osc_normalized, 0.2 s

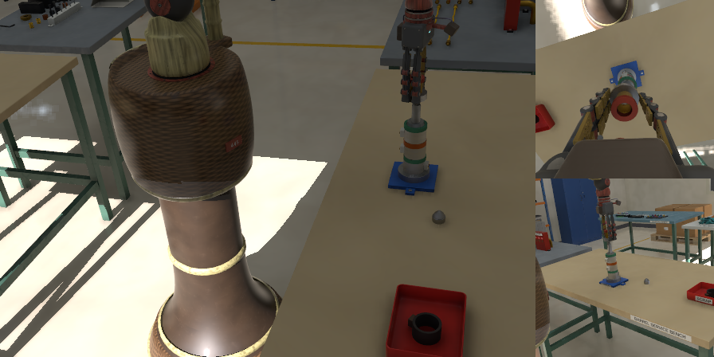R 587 285 269, 1 -1 -100, -20 98 -1, 57. Base. Camera 1309 -980 978, -59 59 -55, 74 66 -9

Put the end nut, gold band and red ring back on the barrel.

[-0.003, 0.021, 0.004, 0.002, 0.001, 0.034, 0.30, 0.000, 0.000, 0.000]
